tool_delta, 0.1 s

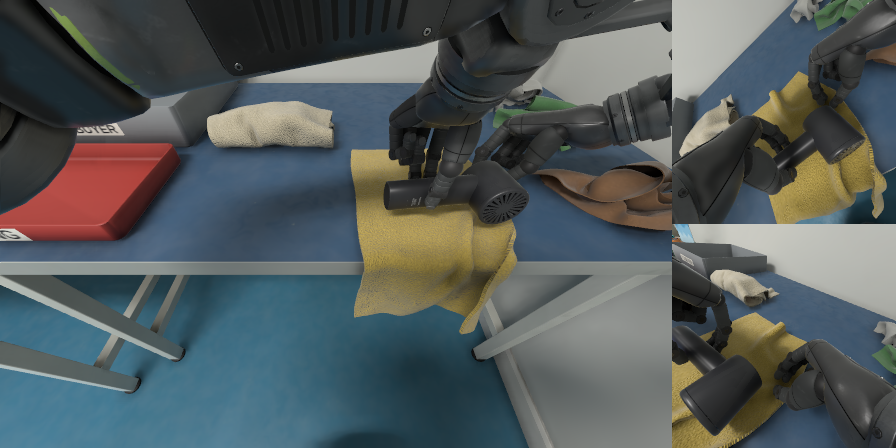R 232 233 293, -44 88 -17, -38 -2 92, 8, tips 15 36 125, 24 57 125, 7 61 126, -10 40 66, -21 39 60. L 116 198 232, 0 98 -18, 0 -18 -98, 23, tips 15 -27 124, 24 -66 126, 6 -65 125, -10 -42 56, -22 -42 51. Base. Head 0 20. Camera 1032, 0 75 66, 100 0 0

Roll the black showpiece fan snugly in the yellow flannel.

R491497504502499502496t500500500i500500501m498491497r499500500l500500500 L500500499500500500485t503467487i498519494m499518492r500500500l500500500 B500500500
